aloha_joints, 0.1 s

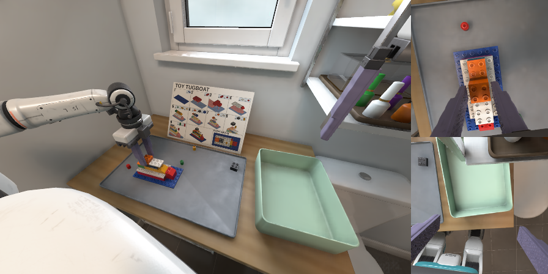R joints 136 25 -106 85 -50 98 -122, 426 -112 359, 0 0 -100, 0 -100 0, 128. L joints 86 93 -87 119 -90 89 -48, 332 435 95, 0 0 -100, 97 26 0, 39. Torso joints 373. Base. Head 31 40. Camera 143 44 512, 65 40 -64, 52 -85 0
[1.504, 1.618, -1.519, 2.083, -1.575, 1.557, -0.845, 0.31, 2.367, 0.432, -1.849, 1.492, -0.867, 1.718, -2.131, 1.00, 0.373, 0.000, 0.000, 0.000, 0.549, 0.699]

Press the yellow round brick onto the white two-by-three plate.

[1.536, 1.580, -1.466, 2.057, -1.538, 1.632, -0.833, 0.31, 2.366, 0.431, -1.849, 1.491, -0.868, 1.718, -2.132, 1.00, 0.373, 0.000, 0.000, 0.000, 0.549, 0.699]
